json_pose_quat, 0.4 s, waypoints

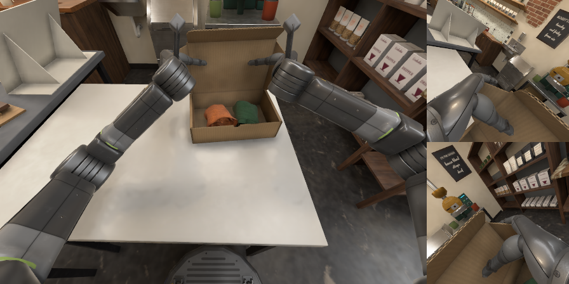R 684 -173 180, 84 42 -34, 45 -89 0, 96, tips 16 -13 122, 21 106 124, 4 106 125, -13 107 121, -28 104 102. L 688 84 179, 82 -45 -34, -48 -88 0, 96, tips 15 13 123, 21 -107 123, 4 -107 125, -13 -107 122, -29 -108 100. Base. Head 0 43. Camera 148 -1 423, 62 0 -78, 0 -100 0
{"right": {"position": [0.684, -0.173, 0.180], "rotation": [0.133, -0.796, -0.191, -0.559], "gripper": 0.096, "thumb": [0.016, -0.013, 0.122], "index": [0.021, 0.106, 0.124], "middle": [0.004, 0.106, 0.125], "ring": [-0.013, 0.107, 0.121], "little": [-0.028, 0.104, 0.102]}, "left": {"position": [0.688, 0.084, 0.179], "rotation": [0.142, 0.794, -0.204, 0.555], "gripper": 0.096, "thumb": [0.015, 0.013, 0.123], "index": [0.021, -0.107, 0.123], "middle": [0.004, -0.107, 0.125], "ring": [-0.013, -0.107, 0.122], "little": [-0.029, -0.108, 0.100]}, "base": [0.000, 0.000, 0.000], "head": [0.001, 0.752]}

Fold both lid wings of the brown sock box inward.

{"right": {"position": [0.668, -0.145, 0.180], "rotation": [0.135, -0.795, -0.194, -0.558], "thumb": [0.016, -0.012, 0.123], "little": [-0.028, 0.105, 0.102]}, "left": {"position": [0.671, 0.056, 0.179], "rotation": [0.139, 0.795, -0.198, 0.556], "thumb": [0.015, 0.012, 0.123], "index": [0.021, -0.104, 0.124], "middle": [0.004, -0.107, 0.124], "little": [-0.028, -0.104, 0.102]}, "base": [0.000, -0.001, 0.000]}
